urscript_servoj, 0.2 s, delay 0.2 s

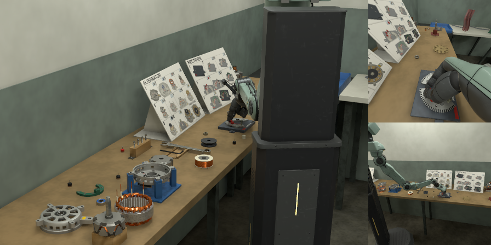R joints -3 28 68 -8 -55 59, 813 45 46, 28 40 -87, 73 -68 -8, 0, tips 19 41 149, 23 61 150, 8 54 76, -13 51 68. Torso joints 725. Base. Camera -1744 479 884, 95 -8 -32, -8 -100 0
servoj([-0.0436, 0.4903, 1.1849, -0.1436, -0.9581, 1.0270])
rq_move(255)
set_thumb([0.019, 0.041, 0.149])
set_index([0.023, 0.061, 0.150])
set_middle([0.008, 0.054, 0.076])
set_ring([-0.013, 0.051, 0.068])
set_torso([0.725])
set_base([0.000, 0.000, 0.0000])

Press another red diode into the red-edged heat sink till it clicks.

servoj([-0.0446, 0.4895, 1.1838, -0.1430, -0.9587, 1.0266])
rq_move(204)
set_thumb([0.019, 0.028, 0.149])
set_index([0.019, 0.086, 0.149])
set_middle([0.008, 0.053, 0.088])
set_ring([-0.013, 0.048, 0.079])
set_base([0.000, 0.000, 0.0004])
